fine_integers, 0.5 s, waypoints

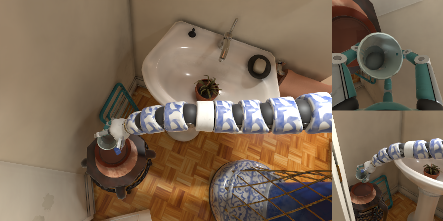R 1010 42 756, 65 26 -71, 75 -40 54, 67, tips 0 -64 146, 26 16 146, -25 16 146. Camera 779 169 1522, 3 -40 -92, -94 -33 11
101024,4158,75596,22300,16086,10984,6657,0,-6403,14570,2570,1575,14597,-2512,1583,14583

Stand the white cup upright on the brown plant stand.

91889,9656,76181,27137,8436,12999,5163,0,-4101,14551,1515,-47,13979,-1395,-84,13883
